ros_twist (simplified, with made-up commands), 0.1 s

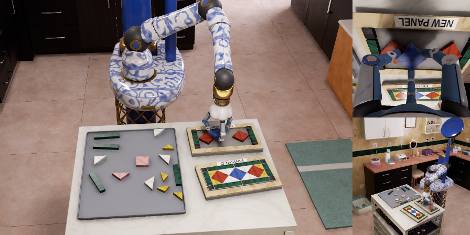R 410 312 871, 0 -1 -100, 43 90 -1, 53, tips 0 -34 146, 30 17 146, -30 17 146. Base. Camera 1767 33 2001, -79 6 -61, 7 100 1

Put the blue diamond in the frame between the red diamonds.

twist: {linear: {x: 0.006, y: 0.053, z: -0.010}, angular: {x: 0.00, y: 0.00, z: -0.07}}
gripper: {position: 0.039}
thumb: {thumb_x: 0.000, thumb_y: 0.000, thumb_z: 0.000}
index: {index_x: 0.000, index_y: 0.000, index_z: 0.000}
middle: {middle_x: 0.000, middle_y: 0.000, middle_z: 0.000}
cmd_vel: {linear: {x: 0.000, y: 0.000}, angular: {z: 0.00}}
